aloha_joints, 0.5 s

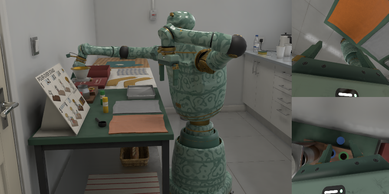R joints 102 56 -78 67 106 -87 35, 683 -459 114, 43 1 -90, 2 -100 0, 54. L joints 158 68 -122 118 157 -122 89, 418 332 214, 0 0 -100, 0 -100 0, 110. Torso joints 207. Base. Camera 1085 1500 492, -41 -87 -25, -90 43 -2
[2.766, 1.180, -2.127, 2.063, 2.745, -2.121, 1.547, 1.00, 1.779, 0.979, -1.361, 1.170, 1.855, -1.519, 0.608, 0.49, 0.207, 0.000, 0.000, 0.000]

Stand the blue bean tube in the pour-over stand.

[2.767, 1.181, -2.127, 2.063, 2.745, -2.121, 1.547, 1.00, 1.704, 0.898, -1.351, 1.033, 1.804, -1.414, 0.510, 0.49, 0.207, 0.000, 0.000, 0.000]
